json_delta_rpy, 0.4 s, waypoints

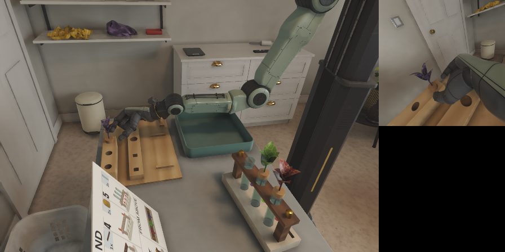R 788 197 89, 56 61 -56, 74 -67 0, 29, tips 19 23 149, 20 90 150, 8 52 89, -14 48 79. Base. Camera 459 975 671, 4 -83 -56, -100 -7 3

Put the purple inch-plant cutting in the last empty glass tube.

{"arm": {"position": {"x": 22.1, "y": 24.3, "z": -8.8}, "rotation": {"roll": 0.0, "pitch": -0.1, "yaw": 0.1}, "grip": 0.26, "thumb": {"thumb_x": -0.1, "thumb_y": 0.1, "thumb_z": 0.0}, "index": {"index_x": -0.1, "index_y": -0.3, "index_z": 0.0}, "middle": {"middle_x": -0.3, "middle_y": -0.5, "middle_z": -0.1}, "ring": {"ring_x": 0.0, "ring_y": -0.2, "ring_z": -0.2}}, "base": {"forward": -0.1, "left": -0.1, "turn_left": 0.0}}
